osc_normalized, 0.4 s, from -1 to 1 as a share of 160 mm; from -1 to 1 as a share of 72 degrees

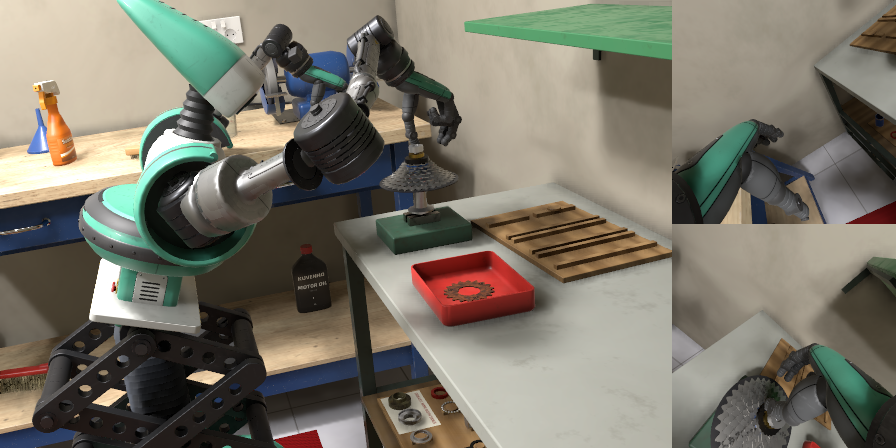R 545 -92 1001, -1 -1 -100, 99 11 -1, 36, tips 22 20 125, 24 71 125, 7 71 125, -10 40 66, -21 39 59. L 452 299 984, 0 -1 -100, -100 0 0, 96, tips 15 12 123, 21 -106 124, 4 -106 125, -13 -107 122, -28 -104 102. Base. Camera 108 -1364 1315, 18 93 -32, 97 -22 -12

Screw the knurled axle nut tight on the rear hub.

[-0.111, -0.099, 0.001, 0.001, -0.001, 0.098, 0.36, -0.028, 0.002, -0.005, 0.000, 0.000, 0.000, 0.000, 0.000, 0.000, 0.000, 0.000, 0.000, 0.000, 0.000, 0.000, 0.000, 0.000, 0.000, 0.000, 0.000, 0.000, -1.00, 0.000, 0.000, 0.000, 0.000, 0.000, 0.000, 0.000, 0.000, 0.000, 0.000, 0.000, 0.000, 0.000, 0.000, 0.000, 0.001, -0.001, -0.001]
